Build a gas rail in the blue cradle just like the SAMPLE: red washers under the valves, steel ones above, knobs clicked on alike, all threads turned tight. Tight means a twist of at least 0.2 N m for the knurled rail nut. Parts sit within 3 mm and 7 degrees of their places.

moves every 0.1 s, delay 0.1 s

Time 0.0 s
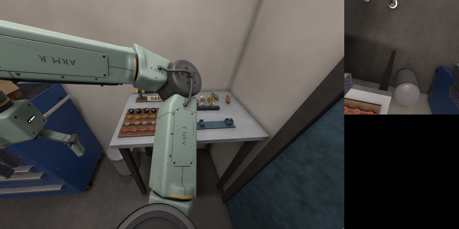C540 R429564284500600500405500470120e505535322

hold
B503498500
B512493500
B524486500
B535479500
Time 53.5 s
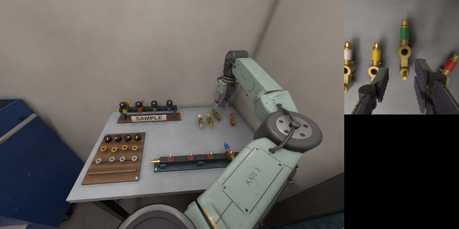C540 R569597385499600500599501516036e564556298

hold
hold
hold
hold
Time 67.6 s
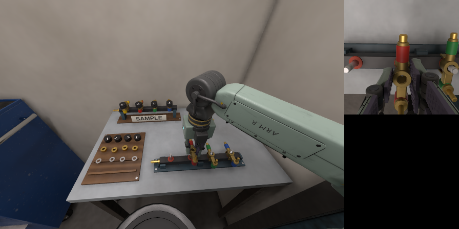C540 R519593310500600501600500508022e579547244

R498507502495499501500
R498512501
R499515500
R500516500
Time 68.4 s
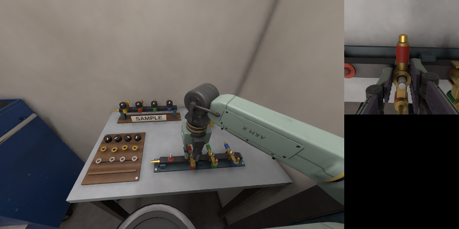C540 R519602311499600496600501509022e580550247

R500500500500500500510
hold
hold
hold
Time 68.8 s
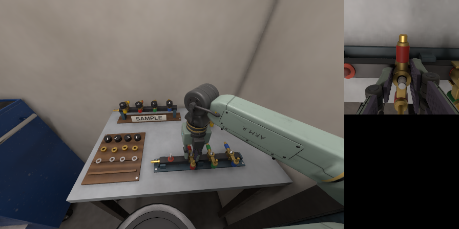C540 R519602311499600496600501509029e580550247

R500498500
R500490500
R500480501
R503472505
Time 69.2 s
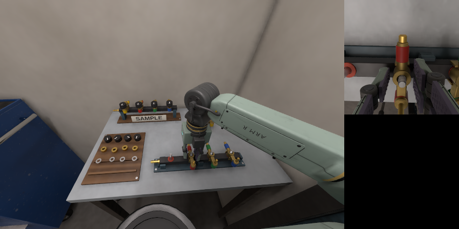C540 R519599311499600496600501509033e579548246

R507471512500500500503
R515482525
R522495537500501500500
R526503545
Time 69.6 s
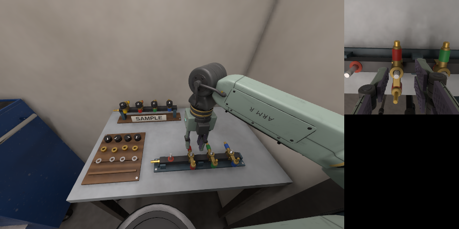C540 R523590319499600496600502508036e578546252

R528505548501502499500
R528506548502502499500
R529506550
R528507549502501499500
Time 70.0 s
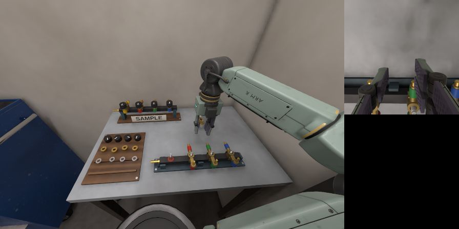C540 R535592339499600497600501506036e577548264

R528507549
R529506549502502499500
R529506548
R526507545502501499500
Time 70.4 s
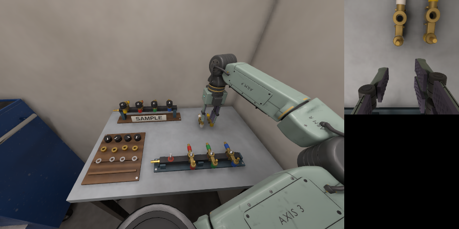C540 R547594360499600498600501504036e574551278

R523508541502501499500
R516511527
R510515515
R504511506
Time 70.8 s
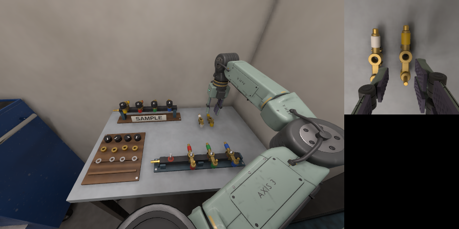C540 R556598374499600499600501503036e570554287

R501504502
hold
hold
hold
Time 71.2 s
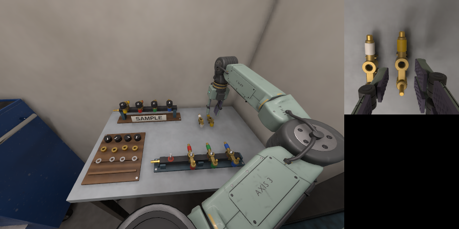C540 R556600375500600500600500503036e571555287

R500509500
R500518500
R500522500
R500520501
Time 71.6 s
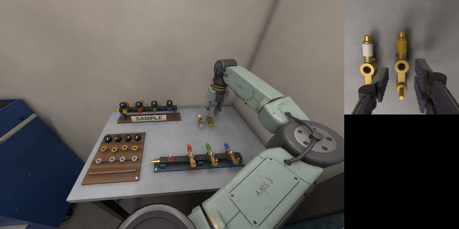C540 R556604375500600500600500503036e572557287

R500518500
R500516500
R500510500
hold
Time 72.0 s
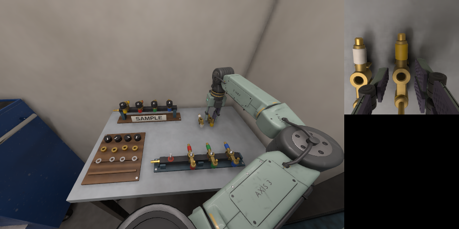C540 R556612375500600500600500503036e573560287

hold
R500500500500500500480
hold
hold
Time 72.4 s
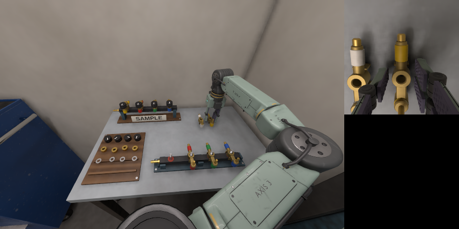C540 R556612375500600500600500503032e573560287

hold
hold
hold
R500500500500500500492
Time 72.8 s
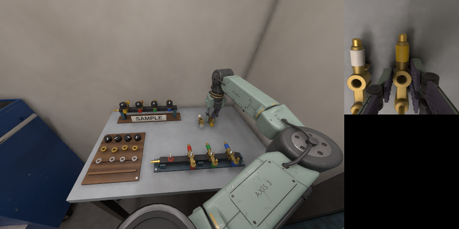C540 R556612375500600500600500503023e573560287

hold
hold
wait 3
R500490500
R500478500
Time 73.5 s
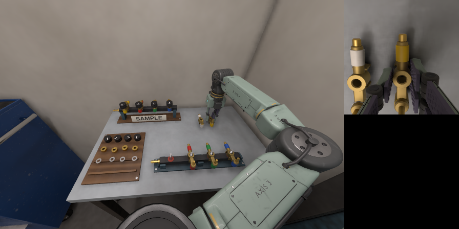C540 R556612375500600500600500503022e573560287

R498466497
R495461494
R491470489
R486483484
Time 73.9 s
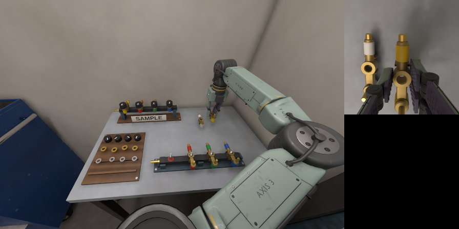C540 R555598374500600500600500503022e571553285

R478491475
R472493467500499500500
R468494462
R465493459
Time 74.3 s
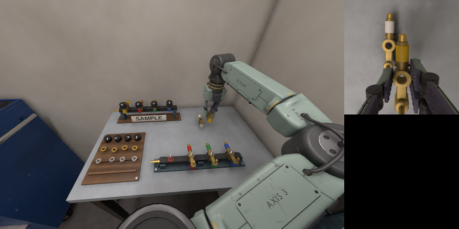C540 R545595362500600501600500504022e574550276

R464493458
R464493458499499501500
R464494459
R464494458
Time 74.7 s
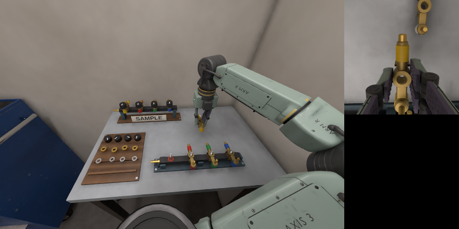C540 R529592344500600501600500505022e576546266

R465494458e503502491
R464494458499499501500e505510497
R465495459e501503498
R464496459
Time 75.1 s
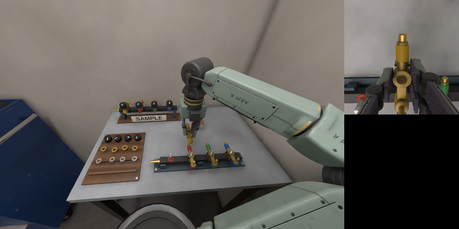C540 R514590326500600501600500506022e577547263

R466498461
R471501466499499501500
R480506478
R489510489
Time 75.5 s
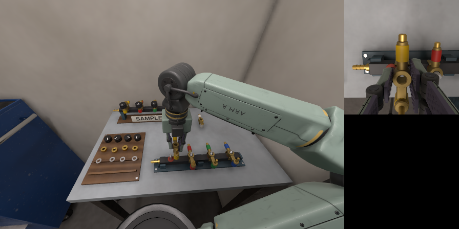C540 R501590311500600501600500506022e576543261

R495508495
hold
R500499500500500500500
hold
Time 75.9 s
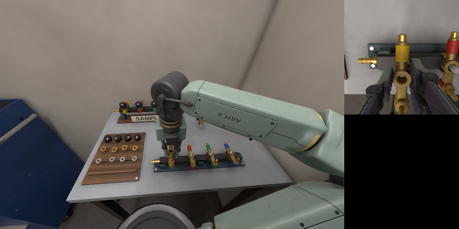C540 R499593309499600500600501506022e576544261

R500500501
R500503501500499500500
R499507501499498499500
R499512501
R500516500
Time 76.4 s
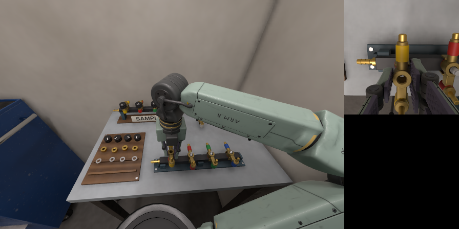C540 R499596309500600499600500508022e576544263

R501516499
R501513500
R500508500
hold
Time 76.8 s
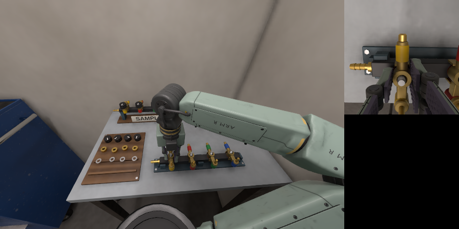C540 R499602309500600499600500508022e577546264

hold
R500501500500500500510
hold
hold
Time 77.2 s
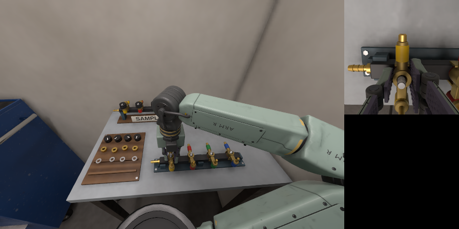C540 R499603309500600499600500508027e577546264

hold
hold
hold
R500494500
R500485500
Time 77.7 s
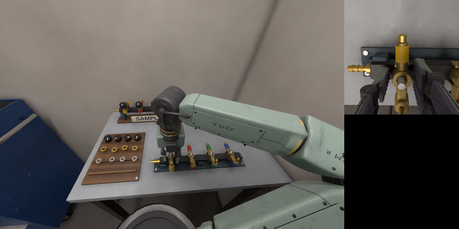C540 R499603309500600499600500508033e576546263

R500476500
R499469500500499500500e497494502
R495474501500496500497e497500511
R490485502500492500500e496501517
